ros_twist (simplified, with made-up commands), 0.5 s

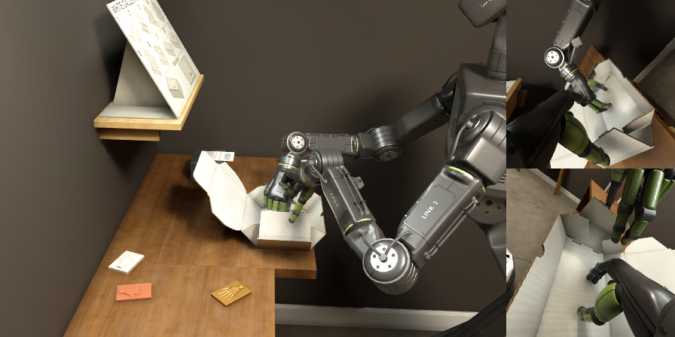R 508 -20 817, 2 1 -100, 9 100 1, 53, tips 15 12 124, 24 79 126, 7 80 125, -10 40 66, -21 39 59. L 462 89 924, 39 6 -92, -30 95 -7, 96, tips 15 12 123, 24 -106 124, 6 -106 125, -10 -40 66, -22 -39 59. Base. Camera 205 1295 1593, 26 -87 -42, -95 -30 3

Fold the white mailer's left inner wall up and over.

right_twist: {linear: {x: 0.000, y: 0.000, z: 0.000}, angular: {x: 0.00, y: 0.00, z: 0.00}}
right_gripper: {position: 0.049}
right_thumb: {thumb_x: 0.000, thumb_y: 0.003, thumb_z: -0.001}
right_index: {index_x: 0.000, index_y: 0.000, index_z: 0.000}
right_middle: {middle_x: 0.000, middle_y: 0.000, middle_z: 0.000}
right_ring: {ring_x: 0.000, ring_y: 0.000, ring_z: 0.000}
right_little: {little_x: 0.000, little_y: 0.000, little_z: 0.000}
left_twist: {linear: {x: 0.005, y: -0.008, z: 0.059}, angular: {x: -0.34, y: 0.36, z: 0.60}}
left_gripper: {position: 0.096}
left_thumb: {thumb_x: 0.000, thumb_y: 0.000, thumb_z: 0.000}
left_index: {index_x: 0.000, index_y: 0.000, index_z: 0.000}
left_middle: {middle_x: 0.000, middle_y: 0.000, middle_z: 0.000}
left_ring: {ring_x: 0.000, ring_y: 0.000, ring_z: 0.000}
left_little: {little_x: 0.000, little_y: 0.000, little_z: 0.000}
cmd_vel: {linear: {x: 0.000, y: 0.000}, angular: {z: 0.000}}
